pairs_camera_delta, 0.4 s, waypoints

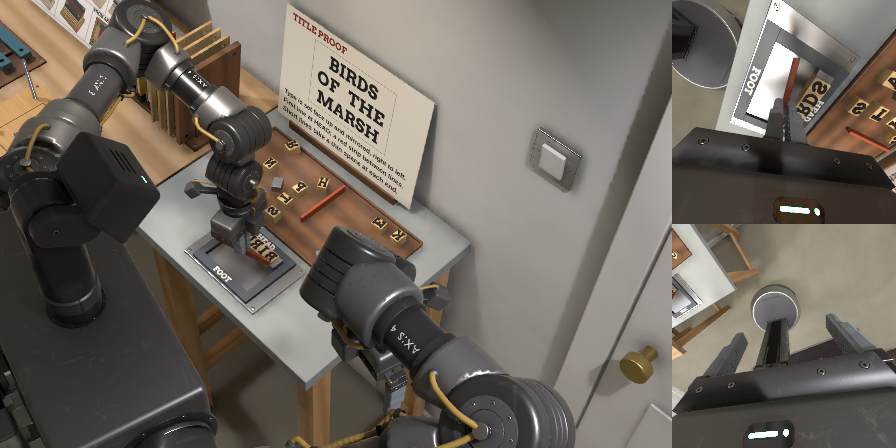R 39 186 1235, -1 61 79, 51 68 -52, 110. L -175 40 1791, -2 61 79, 51 -67 53, 5. Camera 2347, 1 -61 -79

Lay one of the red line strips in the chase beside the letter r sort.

R: position x=+0 y=+0 z=+0 rotation rx=+0.0 ry=+0.0 rz=+0.1 | L: position x=+1 y=+6 z=+8 grip=-5
